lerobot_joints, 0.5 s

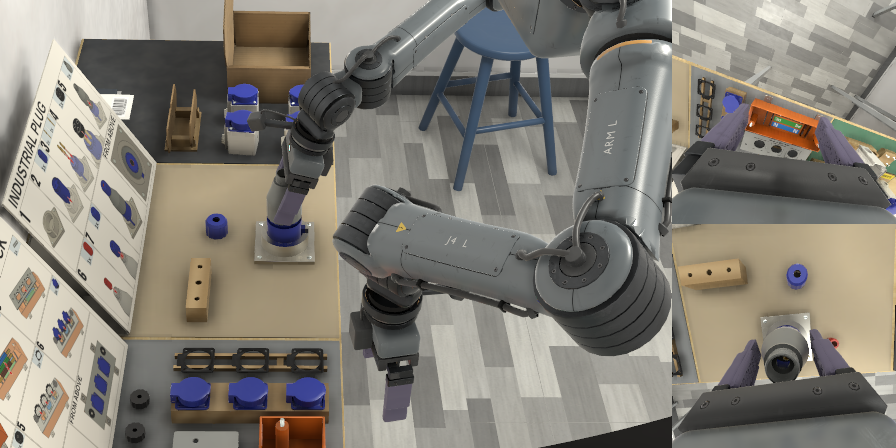R joints -20 22 -26 106 7 -64 -146, 331 -202 97, 32 -4 -95, -11 -99 1, 70. L joints 53 64 -91 122 -67 -31 141, 290 289 212, 0 0 -100, 0 100 0, 94. Torso joints 680. Base. Camera 573 1152 1271, -18 -73 -66, -98 21 3
{"right_j1.pos": -19.8, "right_j2.pos": 21.8, "right_j3.pos": -26.5, "right_j4.pos": 106.5, "right_j5.pos": 6.5, "right_j6.pos": -64.1, "right_j7.pos": -146.4, "right_grip.pos": 74, "left_j1.pos": 53.4, "left_j2.pos": 64.2, "left_j3.pos": -91.0, "left_j4.pos": 121.8, "left_j5.pos": -67.4, "left_j6.pos": -30.7, "left_j7.pos": 141.5, "left_grip.pos": 100, "t1.pos": 680.3, "forward.pos": 0.0, "left.pos": 0.0, "turn_left.pos": 0.0}

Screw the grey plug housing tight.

{"right_j1.pos": -16.0, "right_j2.pos": 3.2, "right_j3.pos": -5.1, "right_j4.pos": 101.9, "right_j5.pos": -19.3, "right_j6.pos": -85.1, "right_j7.pos": -153.0, "right_grip.pos": 74, "left_j1.pos": 53.4, "left_j2.pos": 64.1, "left_j3.pos": -91.0, "left_j4.pos": 121.8, "left_j5.pos": -67.4, "left_j6.pos": -30.8, "left_j7.pos": 141.6, "left_grip.pos": 100, "t1.pos": 680.3, "forward.pos": -0.1, "left.pos": -0.2, "turn_left.pos": 0.0}
